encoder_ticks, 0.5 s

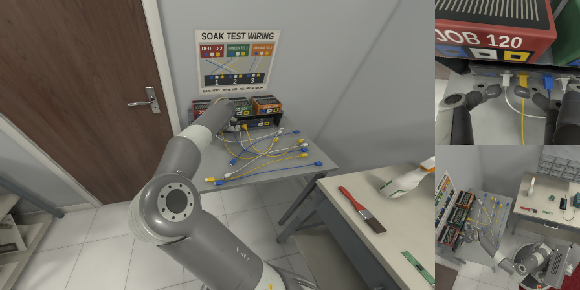R joints -88 52 -88 95 61 60 31, 676 404 76, 57 27 -77, 47 -88 4, 23, tips 0 -23 158, 30 123 158, 0 23 161, -30 126 156. Torso joints 500. Base. Head 17 41. Camera 37 207 558, 71 20 -67, 29 -96 2
1044,2637,1048,3125,2737,2735,2402,23,0,-23,158,30,123,158,0,23,161,-30,126,156,500,0,0,2048,2236,2518

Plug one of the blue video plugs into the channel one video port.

1015,2458,1055,3184,2662,2799,2121,21,0,-24,158,30,126,155,0,21,160,-30,125,157,500,0,0,2048,2236,2518
